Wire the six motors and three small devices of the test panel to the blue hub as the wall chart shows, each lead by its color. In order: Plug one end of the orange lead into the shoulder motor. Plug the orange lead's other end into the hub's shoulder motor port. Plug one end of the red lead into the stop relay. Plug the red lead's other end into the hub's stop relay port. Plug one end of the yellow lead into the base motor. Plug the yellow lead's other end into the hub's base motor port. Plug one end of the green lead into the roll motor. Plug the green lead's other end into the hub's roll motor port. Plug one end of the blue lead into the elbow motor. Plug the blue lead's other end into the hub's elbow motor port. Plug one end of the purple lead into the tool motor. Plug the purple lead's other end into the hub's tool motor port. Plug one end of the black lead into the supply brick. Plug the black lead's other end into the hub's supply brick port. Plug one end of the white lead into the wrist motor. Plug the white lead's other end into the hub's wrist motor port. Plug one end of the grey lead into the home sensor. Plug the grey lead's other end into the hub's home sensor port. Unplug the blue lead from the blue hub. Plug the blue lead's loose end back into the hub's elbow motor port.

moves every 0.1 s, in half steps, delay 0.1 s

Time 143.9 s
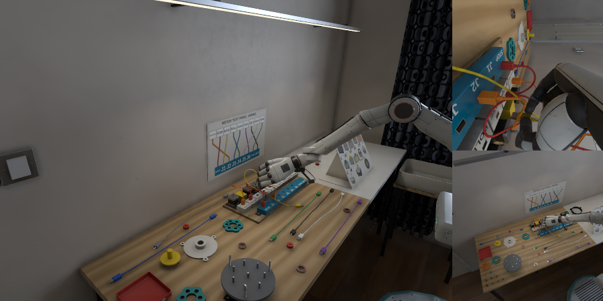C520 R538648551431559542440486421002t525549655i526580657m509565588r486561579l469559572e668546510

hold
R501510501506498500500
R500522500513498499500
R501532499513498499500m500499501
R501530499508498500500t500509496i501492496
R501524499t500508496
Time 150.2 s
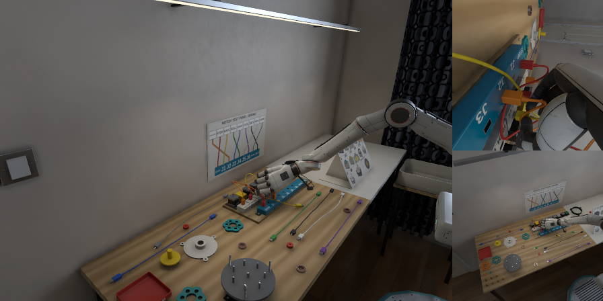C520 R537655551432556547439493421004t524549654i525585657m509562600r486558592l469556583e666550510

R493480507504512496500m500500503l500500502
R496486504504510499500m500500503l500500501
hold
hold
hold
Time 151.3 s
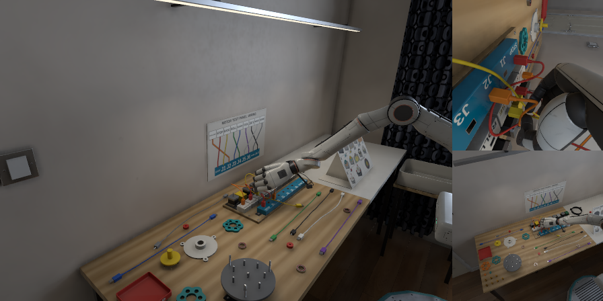C520 R536653553437556554434496425000t524553655i526581657m509561605r486557594l470556585e666547507

R503508503t500504499i500494499
R504512501t501503498i501496498
R504514501t502510495i502490494m500500497r500501497l501500497
R507516501t502509496m500500496r500500496
R507520501t501507497i501492496m500500495r500500496l501500496
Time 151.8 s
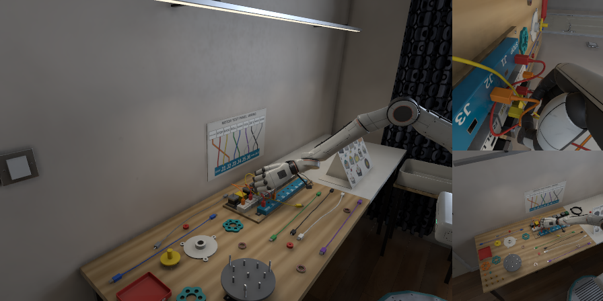C520 R535653553436555554434496425000t524555654i526577657m509561604r486557593l470556584e665548507

R507522501t501507496i501492496m500500496r500500496l500501497
R507526499500500497500t502508496i502491496m500500496l500501497
R506522500t501505498i501493498m500501497r500501497
R508524500
R508524500t501507497i501492497r500501499
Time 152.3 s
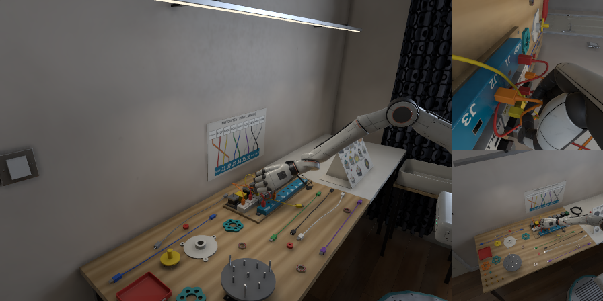C520 R536654553436555554434496425000t524556654i526576656m509562598r486557588l470557579e665549507

hold
Rt501503498i501495498m500500501
hold
R507518501t501502499i501497499m500499502r500500502l500500501
R508510500t501497500i500504500m500500503r500500503l500500502
R508506500t500490500i498511500m500500503r500499506
R510502496t500488501i498513500m500500503r500498504l500500502
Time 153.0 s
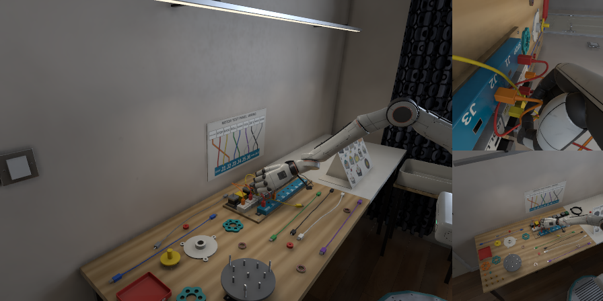C520 R536655553437556554434496425000t524554654i526579656m509562599r486558589l469557580e665549507

R517494489t500489501i498512501m499500503r500500503l500500502
R525478477t500495501i499507501m499500503r500501502l500500502
R541460467499498499500t500499500m500500503l500500502
R556446455497496497500m500500503
R558442453494492494500i500499500l501499501
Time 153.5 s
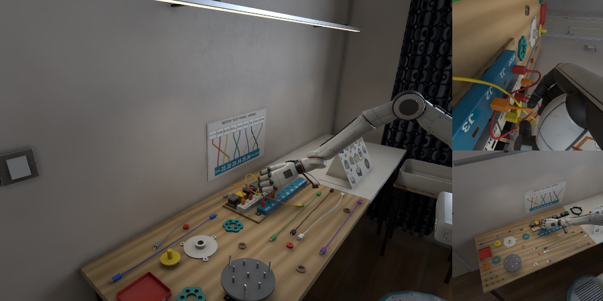C520 R543650547436557552434496425014t524542655i524592657m509562604r486557594l469557583e668541505

R548448463489486489500i500498500m500500501l501499501
R540458474484482484500
R538466481484480484500
R545474489484480482500l500500501
R558484498483480477500
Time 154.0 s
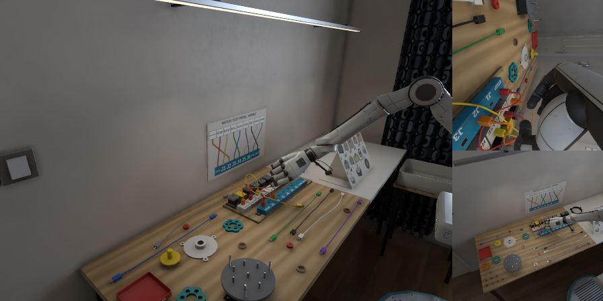C520 R554639538436566539444495417013t524543655i524591657m509562605r486558594l470556584e678528502

R569490504482478473500
R576496505483478469500
R583498507484476465500
R591498508486472460500
R596498508487470456500
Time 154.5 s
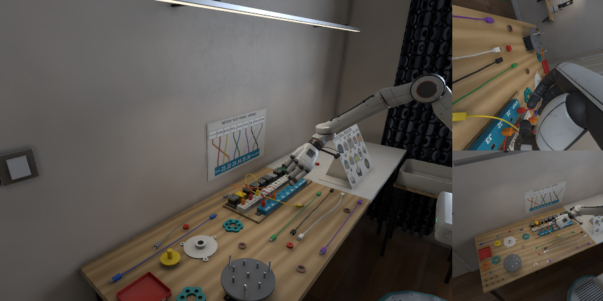C520 R575638537451586514463494407012t524543655i524591657m509562605r486558594l470556585e684526507

R596500508490470451500
R595502507496472448500
R589502507500474449500
R588500505504474448500
R583500504507476448500
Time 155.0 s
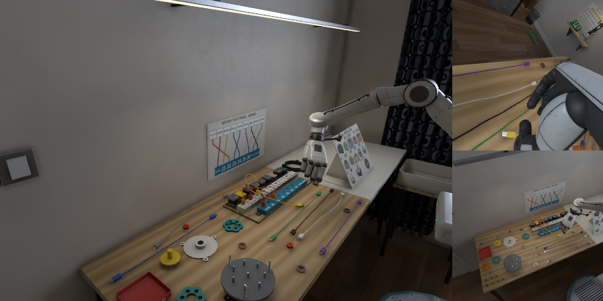C520 R602639537489599501488500401012t524543655i524591657m509562605r486558594l470556585e682531511

R579502503508476446500
R574502503510478448500
R565502503511480452500
R555502501511484460500
R541500501510488470500
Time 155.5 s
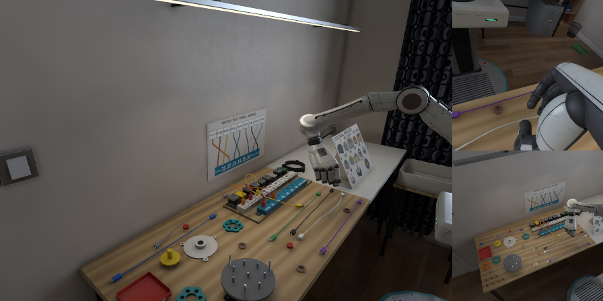C520 R623639539531595511510509401012t524543655i524591657m509562605r486558594l470556585e675537510

R528500503507492479500
R517498503504494487500
hold
R504500499500500497500
R503500500
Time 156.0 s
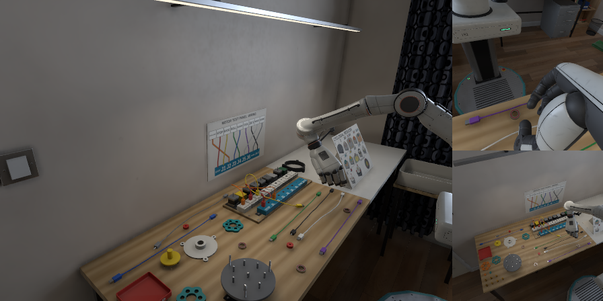C520 R629639539542589517517511402012t524543655i524591657m509562605r486558594l470556585e672540509

hold
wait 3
R503500497
hold
R503500500
hold
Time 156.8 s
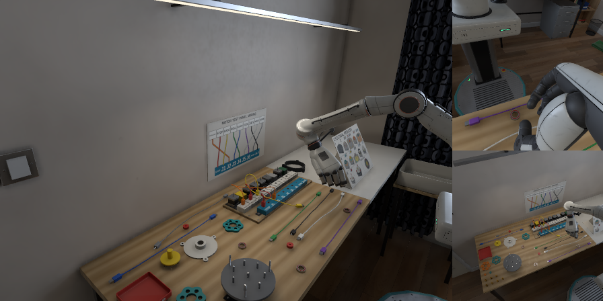C520 R629639539543589517517511402012t524543655i524591657m509562605r486558594l470556585e671540509

hold
B501501500
B505507500
B512518500
B520530500
